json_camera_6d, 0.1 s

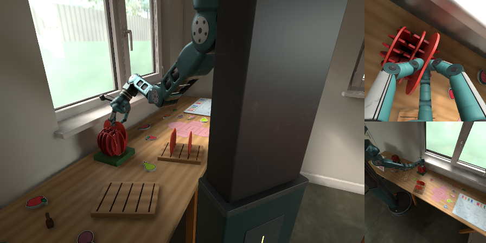R -346 7 1044, -42 77 49, 40 -33 86, 0, tips 0 -11 152, 5 3 151, -5 3 151. Base. Camera 1353, 1 -92 -38
{"arm": {"position": [-0.346, 0.007, 1.044], "rotation": [-0.816, -0.553, 0.170, 0.399, -0.326, 0.857], "gripper": 0.000, "thumb": [0.000, -0.011, 0.152], "index": [0.005, 0.003, 0.151], "middle": [-0.005, 0.003, 0.151]}, "base": [0.000, 0.000, 0.000]}

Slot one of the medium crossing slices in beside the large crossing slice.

{"arm": {"position": [-0.346, 0.016, 1.048], "rotation": [-0.815, -0.553, 0.172, 0.399, -0.322, 0.858], "gripper": 0.024, "thumb": [0.000, 0.013, 0.137], "index": [-0.021, -0.012, 0.129], "middle": [0.021, -0.012, 0.128]}, "base": [0.000, 0.000, 0.000]}
